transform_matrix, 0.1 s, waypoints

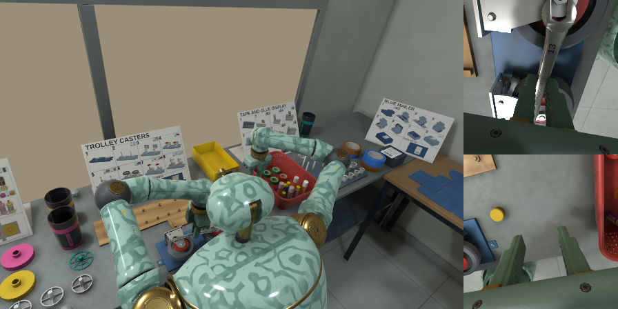R 468 -325 176, 1 0 -100, -1 -100 0, 40. L 401 -12 79, 1 12 -99, -99 14 1, 13. Base. Camera -184 315 926, 64 -50 -58, -55 -83 10
right matrix: 1.000 -0.008 0.008 0.468 -0.008 -1.000 0.002 -0.325 0.008 -0.002 -1.000 0.176; gripper: 0.040
left matrix: -0.143 -0.990 0.008 0.401 -0.982 0.143 0.125 -0.012 -0.125 0.010 -0.992 0.079; gripper: 0.013
base: 0.000 0.000 0.000

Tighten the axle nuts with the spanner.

right matrix: 1.000 -0.019 0.012 0.468 -0.019 -1.000 0.004 -0.324 0.012 -0.004 -1.000 0.176
left matrix: 0.093 -0.995 -0.019 0.378 -0.988 -0.095 0.126 -0.002 -0.127 0.008 -0.992 0.079; gripper: 0.000
base: 0.000 0.000 0.001
